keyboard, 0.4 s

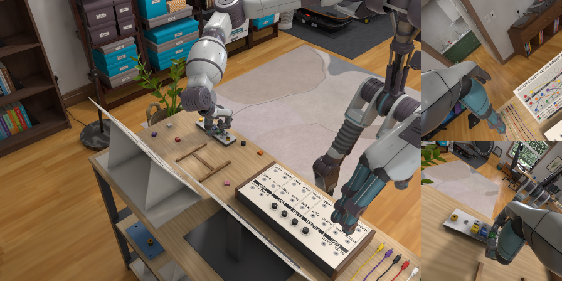R 24 906 1082, 0 100 0, 81 0 59, 9, tips 24 36 134, 26 76 136, 9 55 79. L 262 453 369, 0 100 0, 86 0 52, 119, tips 22 14 152, 30 -130 154, 6 -130 154. Base. Camera 936, -1 66 75, 100 1 0

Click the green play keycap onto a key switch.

R> d1 r13 s6 x1 thumb 0 1 0 index 0 1 0 middle 0 -1 4
